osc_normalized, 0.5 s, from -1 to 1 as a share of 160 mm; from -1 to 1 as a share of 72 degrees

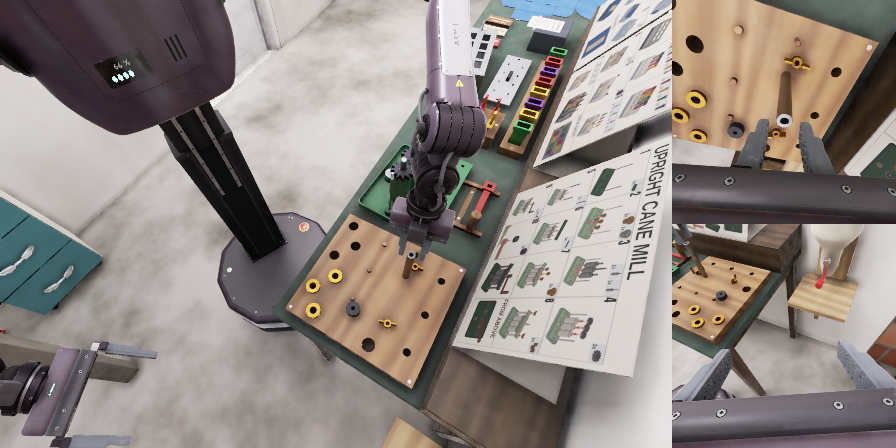R 462 -284 213, 47 67 -57, 82 -57 0, 110. L 488 262 143, 14 -19 -97, 80 60 0, 31. Base. Camera 680 18 766, -47 20 -86, 53 84 -9

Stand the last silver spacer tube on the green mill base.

[0.000, 0.000, 0.000, 0.000, 0.000, 0.000, -1.00, 0.000, 0.005, -0.293, 0.000, 0.000, 0.000, 0.43, 0.000, 0.000, 0.000]
